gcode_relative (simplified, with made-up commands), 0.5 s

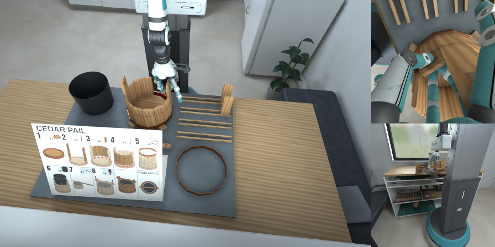R 486 56 966, 11 7 -99, 38 -92 -2, 7, tips 0 -13 146, 89 -29 145, 6 9 146, -7 9 146, -95 -31 143. Base. Camera 1164 150 1704, -56 -1 -83, -3 100 2

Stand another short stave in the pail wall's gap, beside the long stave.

G91 G1 X0.9 Y-0.1 Z-0.2 A0.0 B0.0 C0.0 S9.9
M100 (thumb) 0.0 -13.9 7.2
M100 (middle) 5.3 12.1 6.2
M100 (ring) -4.0 10.8 5.8
M100 (little) 3.0 0.6 3.0
